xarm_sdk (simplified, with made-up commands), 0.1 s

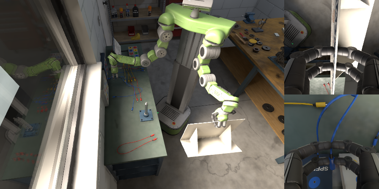R 429 -520 111, 4 -2 -100, 66 75 1, 0, tips 18 -6 129, 18 6 129, -18 10 128, -18 -11 129. L 366 493 241, 0 1 -100, 70 72 1, 0, tips 18 13 129, 18 -2 129, -18 -2 129, -18 13 130. Base. Camera 1126 437 1250, -48 -41 -78, -64 77 -1
right.set_servo_cartesian([429.0, -519.6, 111.4, 179.4, 2.4, 138.6])
right.set_gripper_position(0)
right.move_thumb(17.8, -6.3, 129.1)
right.move_index(18.4, 6.3, 129.2)
right.move_middle(-18.4, 10.4, 128.4)
right.move_ring(-18.4, -10.5, 128.7)
left.set_servo_cartesian([365.7, 492.7, 240.7, 179.6, -0.1, 135.7])
left.set_gripper_position(0)
left.move_thumb(18.4, 12.7, 129.5)
left.move_index(18.4, -1.6, 128.5)
left.move_middle(-18.4, -1.7, 128.6)
left.move_ring(-18.4, 12.9, 129.5)
base.move(0.0, 0.0, 0.0)

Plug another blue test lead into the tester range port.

right.set_servo_cartesian([405.3, -546.8, 119.9, 180.0, 2.3, 138.1])
right.move_thumb(18.2, 13.1, 113.1)
right.move_index(18.4, -23.4, 102.2)
right.move_middle(-18.4, -18.3, 104.6)
right.move_ring(-18.4, 18.9, 104.5)
left.set_servo_cartesian([366.0, 492.9, 241.4, 179.4, -0.1, 135.7])
left.move_thumb(18.4, 2.6, 124.3)
left.move_index(18.4, 15.4, 113.5)
left.move_middle(-18.4, 15.3, 112.7)
left.move_ring(-18.4, -5.2, 117.6)
